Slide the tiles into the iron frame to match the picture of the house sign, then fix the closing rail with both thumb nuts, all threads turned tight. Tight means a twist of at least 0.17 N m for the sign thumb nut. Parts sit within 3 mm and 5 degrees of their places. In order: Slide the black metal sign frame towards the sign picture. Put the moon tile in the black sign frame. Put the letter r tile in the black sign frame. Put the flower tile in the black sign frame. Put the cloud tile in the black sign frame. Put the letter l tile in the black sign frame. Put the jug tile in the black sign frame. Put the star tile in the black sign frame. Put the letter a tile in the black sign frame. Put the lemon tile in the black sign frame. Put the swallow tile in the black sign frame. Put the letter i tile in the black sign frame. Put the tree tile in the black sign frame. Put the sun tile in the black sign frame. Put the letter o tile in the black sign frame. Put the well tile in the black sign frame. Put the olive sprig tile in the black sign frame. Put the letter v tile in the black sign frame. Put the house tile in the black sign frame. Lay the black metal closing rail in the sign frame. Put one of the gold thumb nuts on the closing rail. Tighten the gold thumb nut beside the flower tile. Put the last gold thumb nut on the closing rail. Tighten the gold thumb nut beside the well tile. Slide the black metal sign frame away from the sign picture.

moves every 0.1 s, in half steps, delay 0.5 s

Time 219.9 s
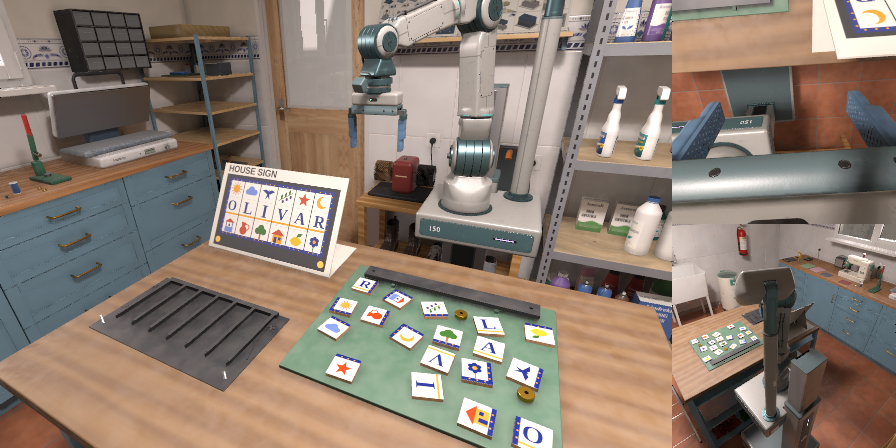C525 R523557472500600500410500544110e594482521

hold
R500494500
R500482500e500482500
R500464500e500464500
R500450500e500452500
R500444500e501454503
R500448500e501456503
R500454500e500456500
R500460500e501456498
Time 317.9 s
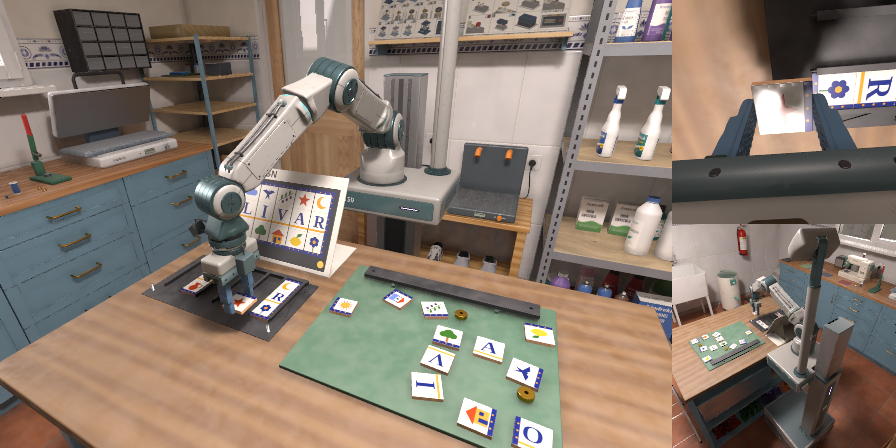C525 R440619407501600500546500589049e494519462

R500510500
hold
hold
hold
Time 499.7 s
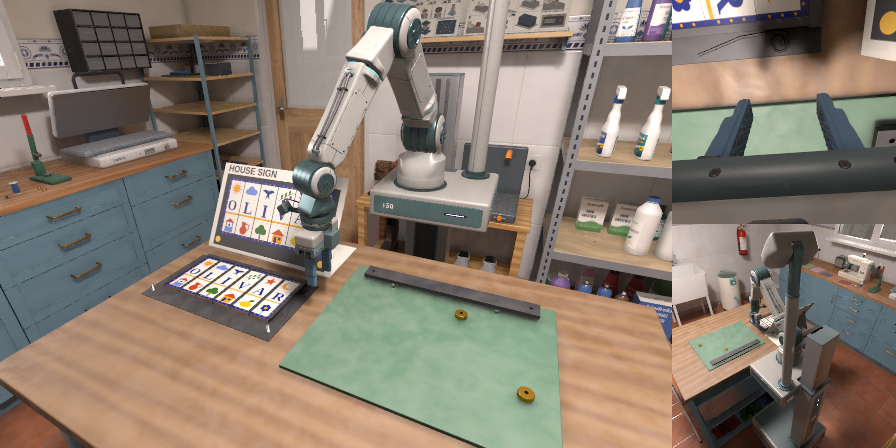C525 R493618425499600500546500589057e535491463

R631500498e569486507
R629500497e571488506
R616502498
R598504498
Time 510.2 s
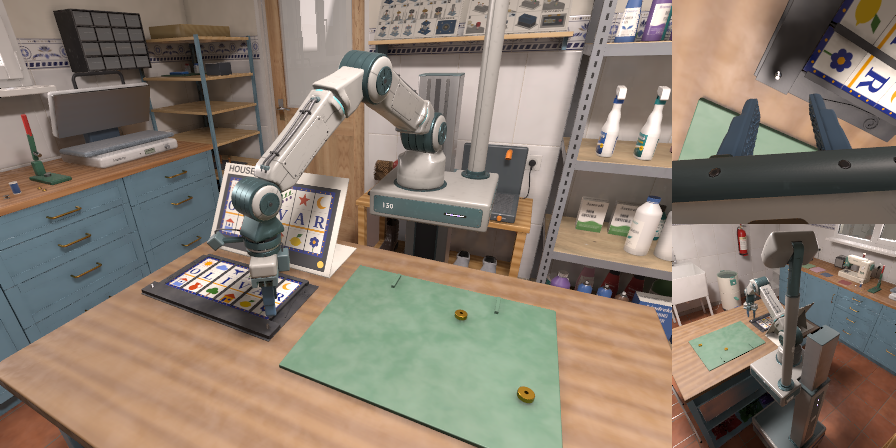C525 R469618397500600500480500598044e518513454

R628500443501450498500
R627500445501450498500
R625500444500450500500
R627500440500450500500
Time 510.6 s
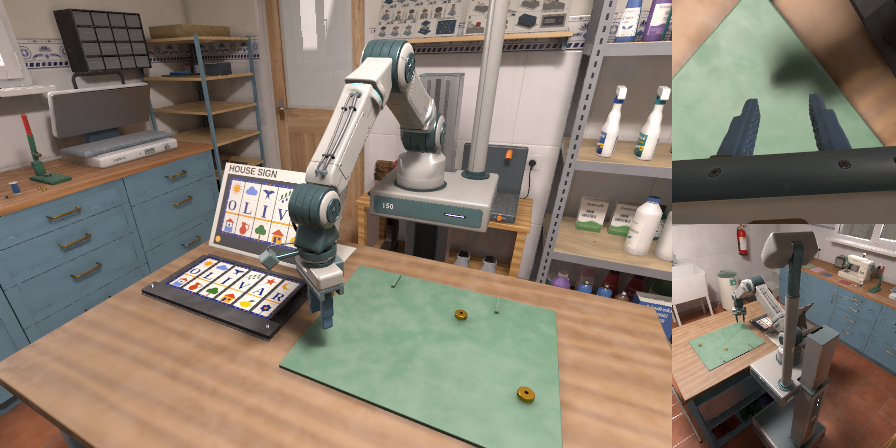C525 R498618385500600500444500583044e528509450

R629500441500450500500
R626500442500450500500
R626500442500448500500
R626500442500450500500
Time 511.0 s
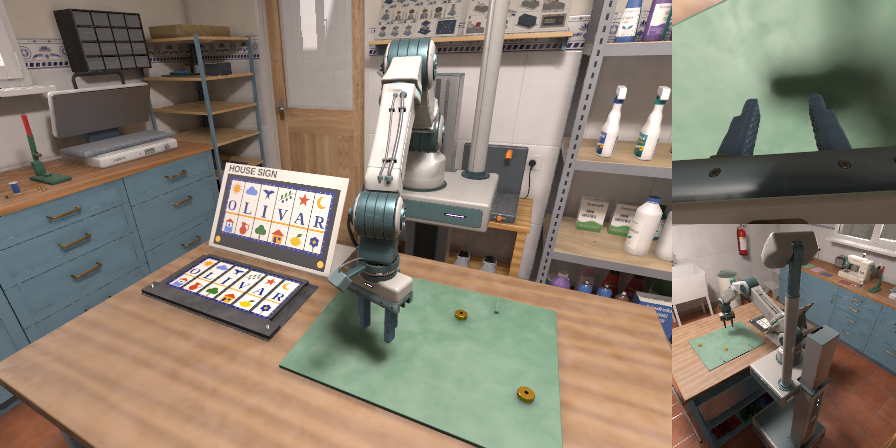C525 R523618374500600500419500558044e539510445

R624502446498452499500
R609504452498458499500
R585510462500464500500
R554520475500478500500
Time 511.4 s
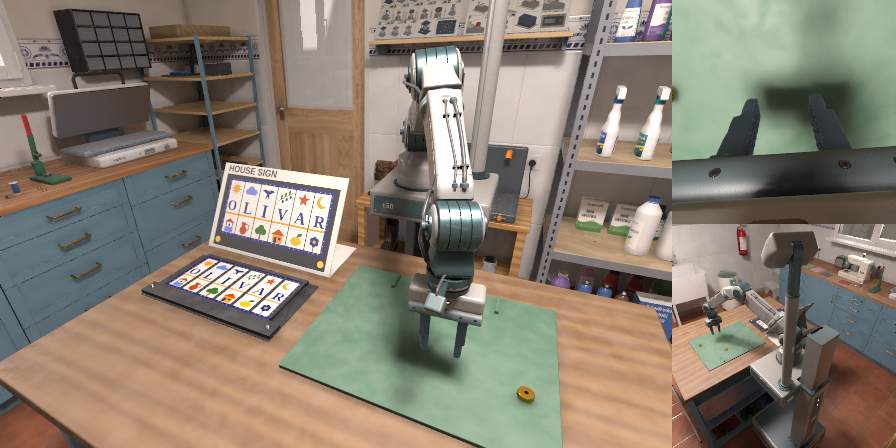C525 R546618364500600500405500530044e550516439

R527528487500488500500
R509522495
R503514499
hold
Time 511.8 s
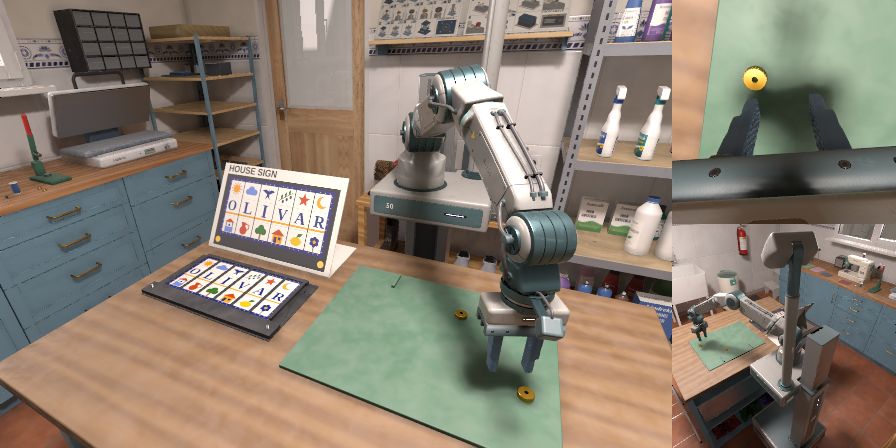C525 R568619354500600500400500501044e561526434

R499504502
hold
hold
hold
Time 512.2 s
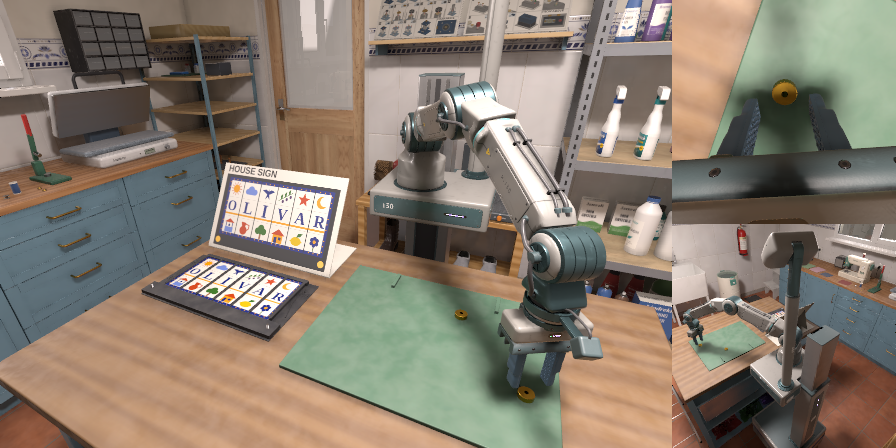C525 R571623352500600500400500495044e563530433

R498508499
R498518499
R498528499
R498528499
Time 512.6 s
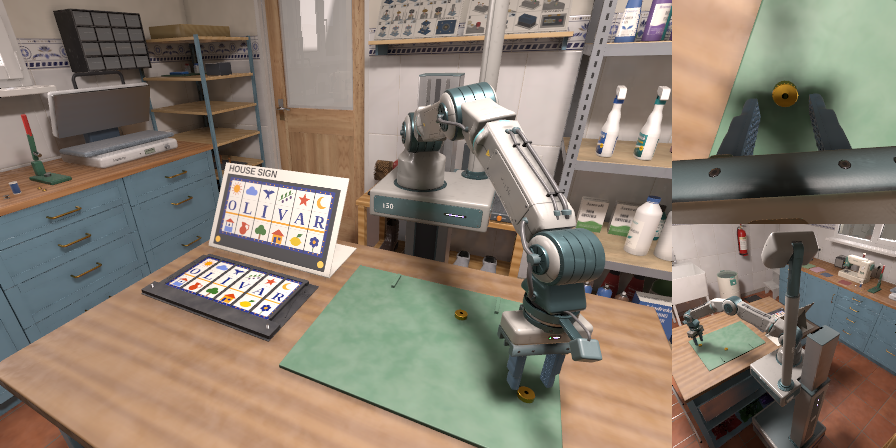C525 R571624352500600500400500495044e563531433

R498524499498500499500
R498520499
hold
hold
hold
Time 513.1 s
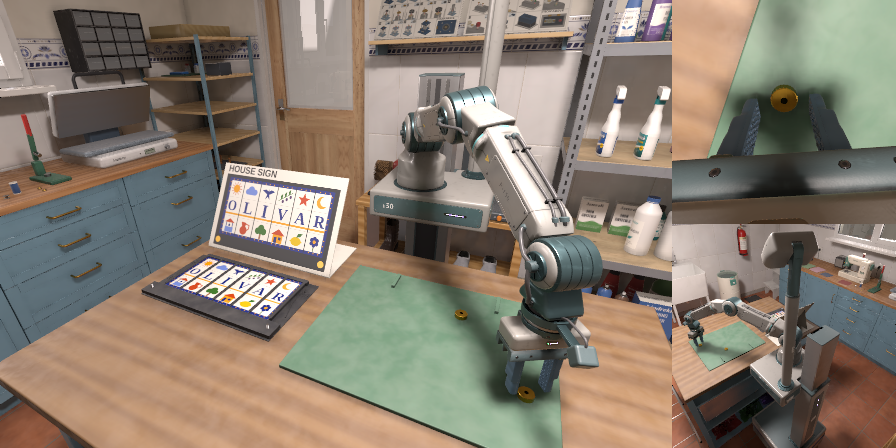C525 R571628352500600501400500495044e563534432

hold
R500500500
R500500500500500500460
R500500500500500500460
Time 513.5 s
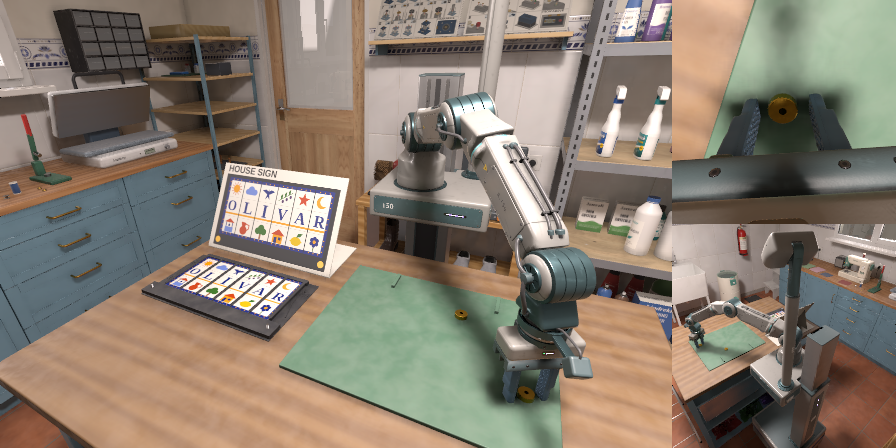C525 R571631352500600500400500495044e562535431

R500500500500500500465
hold
hold
hold
hold
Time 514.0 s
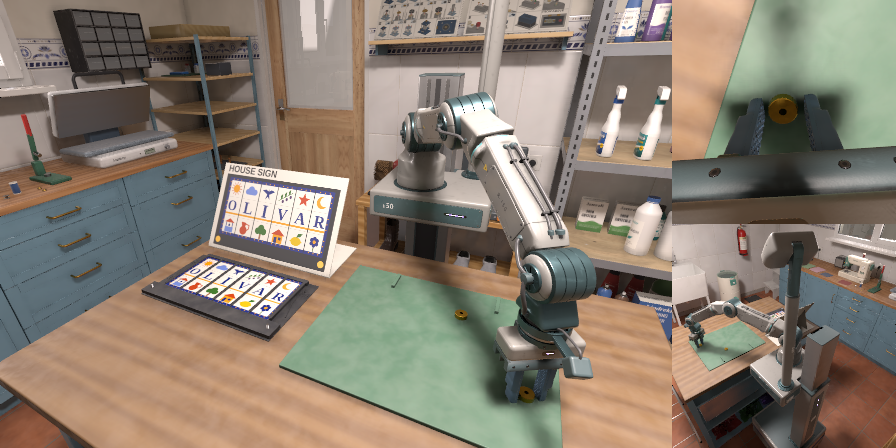C525 R571631352500600500400500495024e562535431

hold
R500490500
R500474500
R494452504500496500500
R481438509500490500500
R457442519500478500500
R430462532500464500500
R406484543502450501500
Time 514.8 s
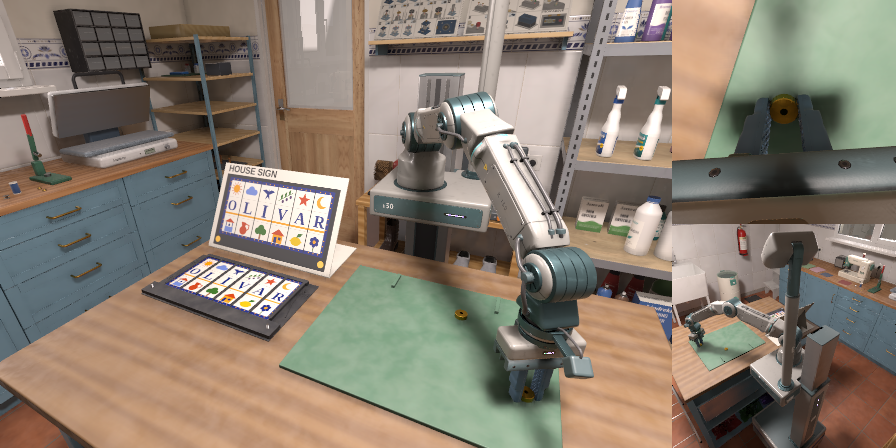C525 R571628352500600500400500495024e562534432

R385494552502440501500
R375498556500434500500
R371500559500430500500
R374500558500430500500
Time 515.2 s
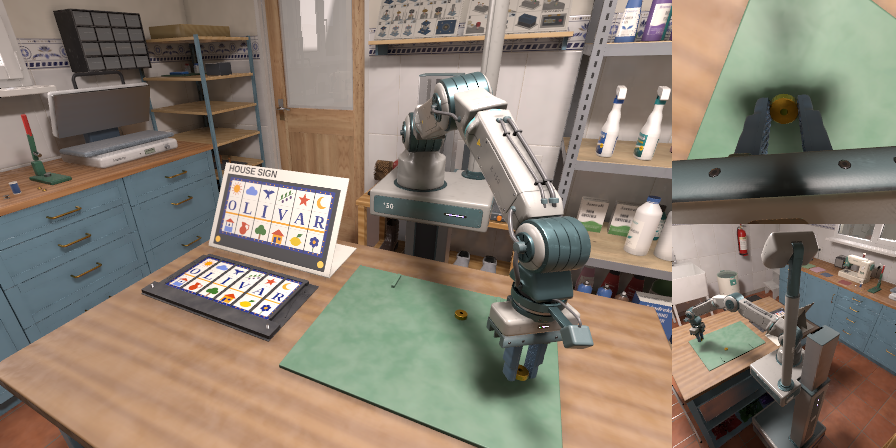C525 R561618356500600500403500477024e557523435

R374500558500430500500
R372498557500432500500
R371498559500432500500
R371500559500430500500e410502554
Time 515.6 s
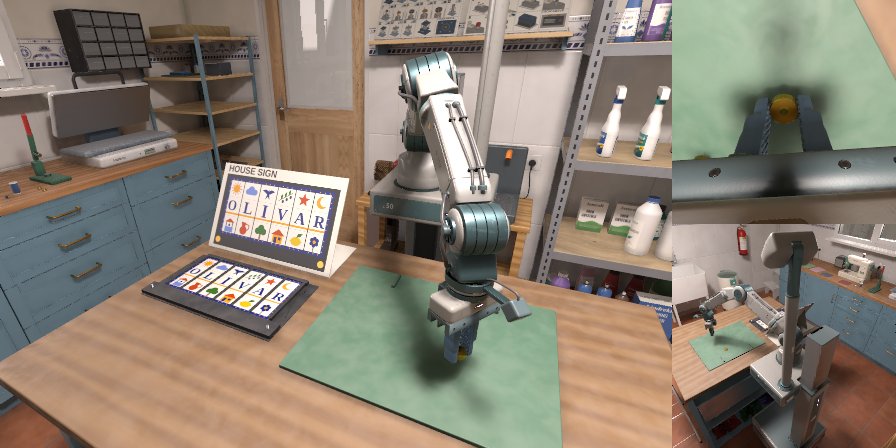C525 R539618366500600500420500441024e540515442

R373500560500430500500e412508556
R371500559499430502500
R372500557499430502500
R375500556499432502500
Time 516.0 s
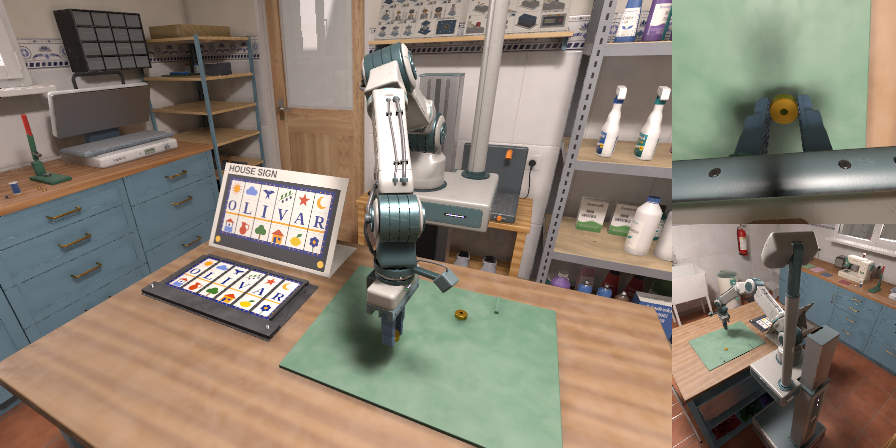C525 R511618379500600500462500408024e522513451

R377500557500434500500
R392504552500440500500
R414510540500452500500
R444520526499466502500
